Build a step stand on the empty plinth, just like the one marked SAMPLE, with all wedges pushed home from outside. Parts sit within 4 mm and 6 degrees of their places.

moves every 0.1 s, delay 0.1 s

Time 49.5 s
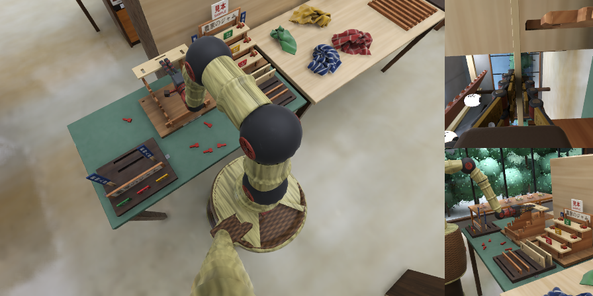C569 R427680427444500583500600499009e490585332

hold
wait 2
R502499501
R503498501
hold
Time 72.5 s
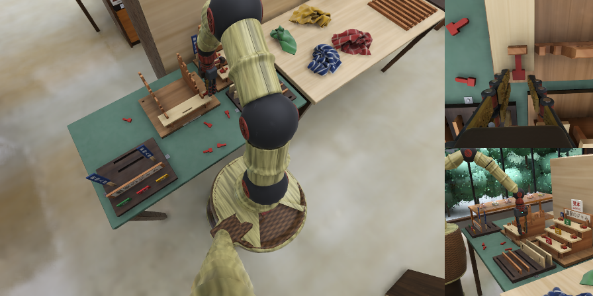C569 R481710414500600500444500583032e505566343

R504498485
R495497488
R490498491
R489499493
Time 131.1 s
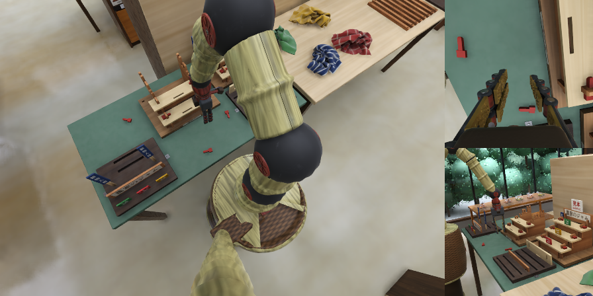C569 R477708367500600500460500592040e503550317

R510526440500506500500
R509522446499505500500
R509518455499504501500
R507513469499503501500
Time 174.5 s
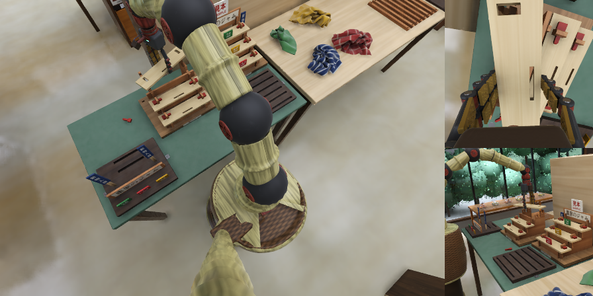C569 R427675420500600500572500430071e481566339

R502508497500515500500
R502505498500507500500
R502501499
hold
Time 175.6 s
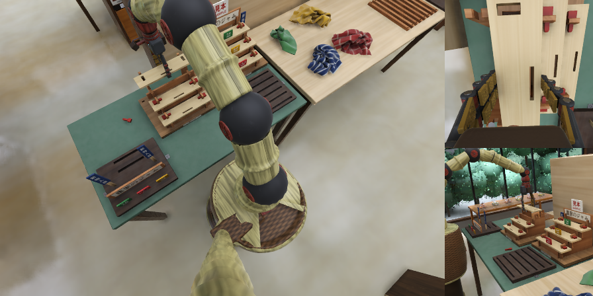C569 R427678419501600500557500418071e481566339

hold
hold
R502500500500501501500
R502504500
R502512499
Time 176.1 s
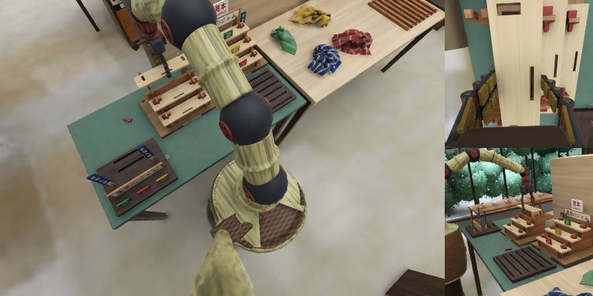C569 R427679419500600500556500417071e481566339

R502519499
R502524499
R501524499
R501521499
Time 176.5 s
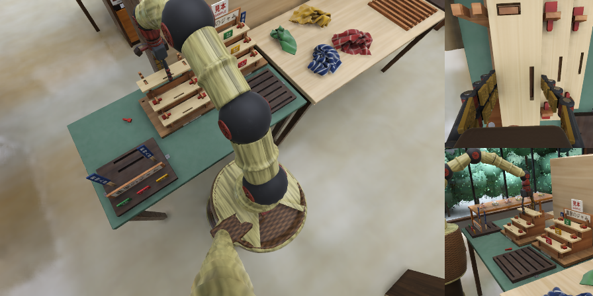C569 R427688419500600500556500417071e480570342

R501515499
R502508500
hold
hold
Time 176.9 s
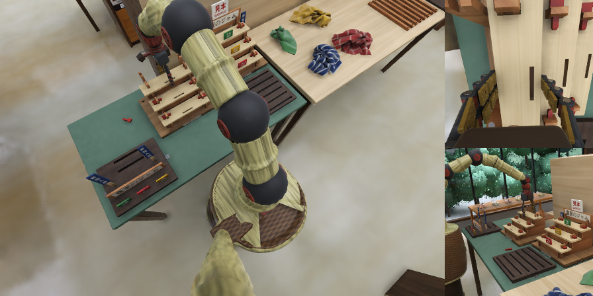C569 R427693419500600500556500417071e479572342

hold
R501499499
R501499499500500500515
hold
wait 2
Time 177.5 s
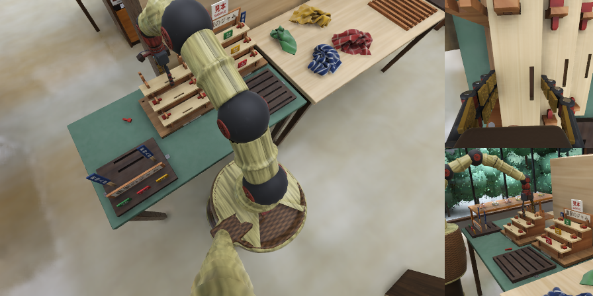C569 R427693419500600500556500417076e479572343

hold
hold
hold
hold
R502489500
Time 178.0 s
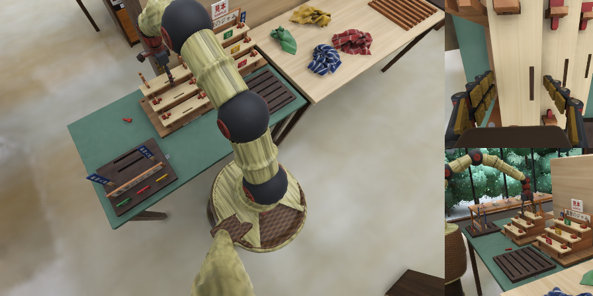C569 R427693419500600500556500417087e479572343

R503480499500499501460
R509475497500496501460
R520479493500492500460
R537486488500483500500
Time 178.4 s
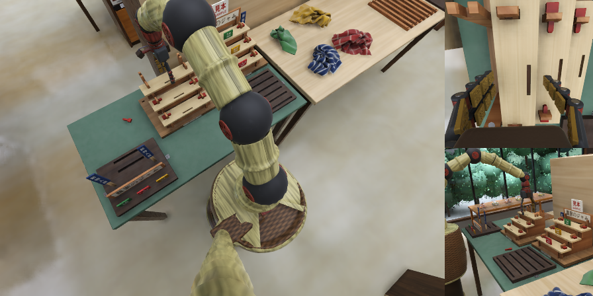C569 R431686418499600500561501420085e483567340

R552492483500476500460
R564498479500470499461
R568500478500468499500
R569503477500466499500
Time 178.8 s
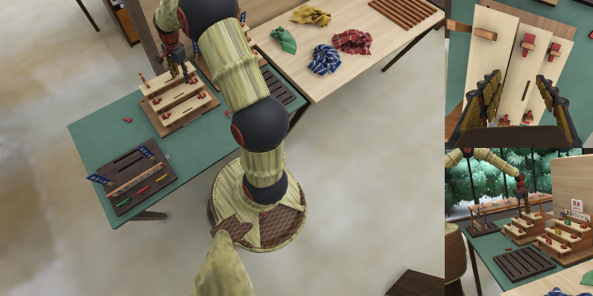C569 R453685410499600501586501449053e495556333

R569505477499466499500
R569510477499467499500
R567515478500468499500
R564525478500469499500
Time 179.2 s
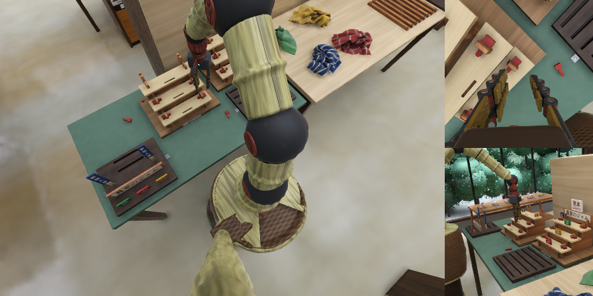C569 R479689401498600501600502493040e507550327

R559534479500471498500
R550546483500475498500
R539553487500480499500
R526555491500487499500
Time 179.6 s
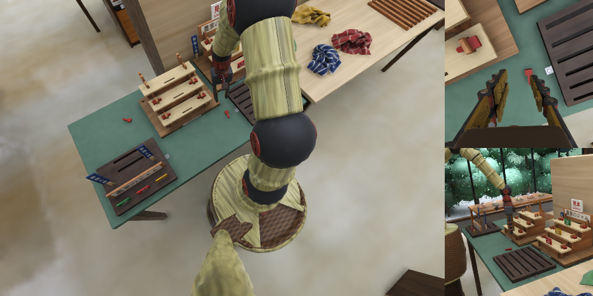C569 R498703395499600501597501525040e513552329

R515549494500493499500
R506536497
R502523498
R500511499
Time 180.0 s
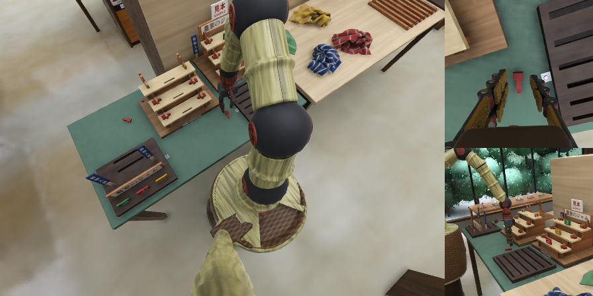C569 R504721392499600499594501534040e514562338

hold
hold
hold
hold
R499498499
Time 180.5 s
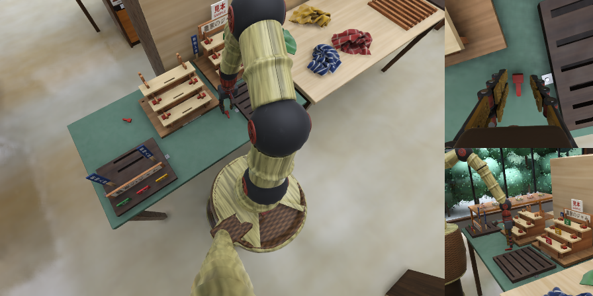C569 R504723393500600500594500534040e514564340

R498498498
hold
hold
R500499499
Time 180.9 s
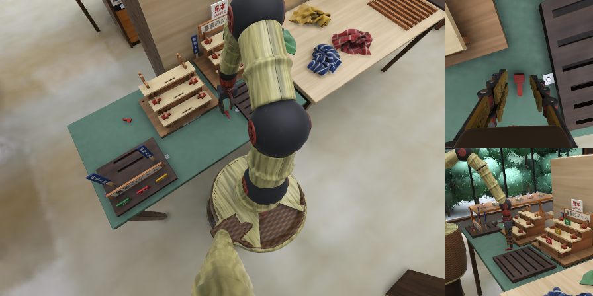C569 R503723393500600500594500533040e514564340

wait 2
R500503499
R501508499500499500500
R501511499
R500510499
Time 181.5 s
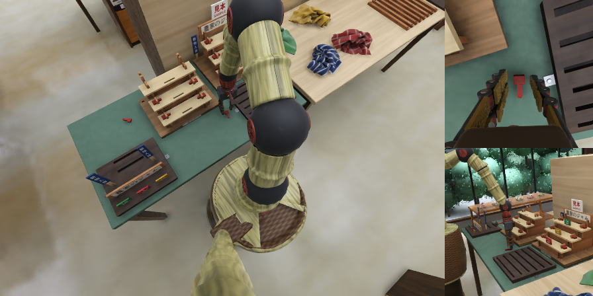C569 R503726393500600500594500534040e513565341

R500508498
R500506498
hold
R500500499
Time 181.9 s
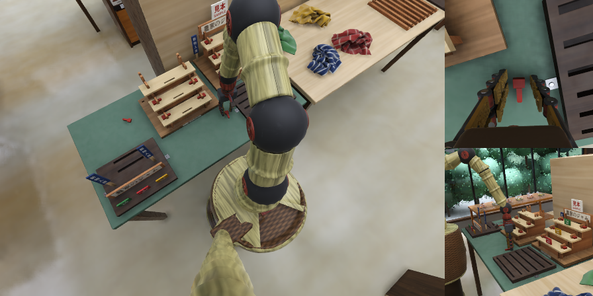C569 R503729392500600500594500534040e513568343

hold
R500499499500500500469
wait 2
R500498499
hold
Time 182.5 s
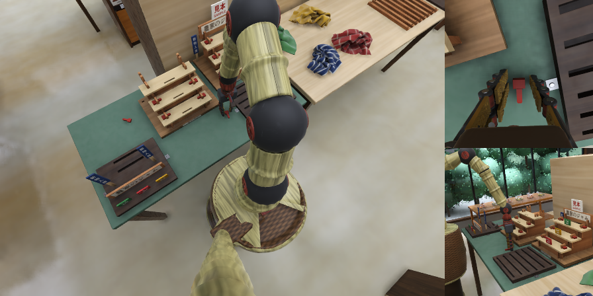C569 R503730392500600500594500534032e513568344

hold
hold
hold
hold
